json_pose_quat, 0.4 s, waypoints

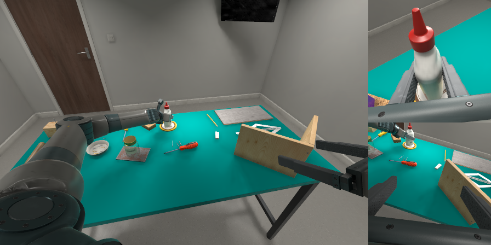R 544 -42 347, 49 71 -50, 83 -55 3, 128. L 802 637 68, 80 25 -54, 30 -95 0, 41. Camera 129 51 651, 67 46 -58, 56 -83 0
{"right": {"position": [0.544, -0.042, 0.347], "rotation": [0.225, -0.758, -0.417, -0.448], "gripper": 0.128}, "left": {"position": [0.802, 0.637, 0.068], "rotation": [0.073, -0.868, -0.131, -0.474], "gripper": 0.041}}

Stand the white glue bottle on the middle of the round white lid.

{"right": {"position": [0.544, -0.041, 0.347], "rotation": [0.225, -0.758, -0.417, -0.449]}, "left": {"position": [0.802, 0.637, 0.066], "rotation": [0.072, -0.868, -0.132, -0.473], "gripper": 0.081}}
